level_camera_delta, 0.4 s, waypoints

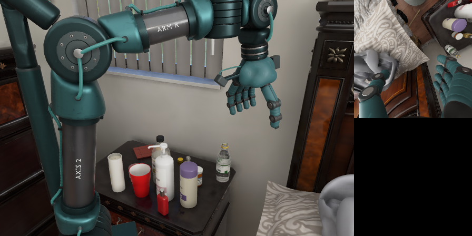R 201 257 606, 17 98 8, -42 0 91, 101, tips 0 -62 145, 35 57 146, 12 57 146, -12 57 146, -35 57 146. Camera 1508, -1 41 91, 100 2 0

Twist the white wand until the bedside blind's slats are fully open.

R497485582520476479472t500512500i500482500m500482500r500482500l500482500
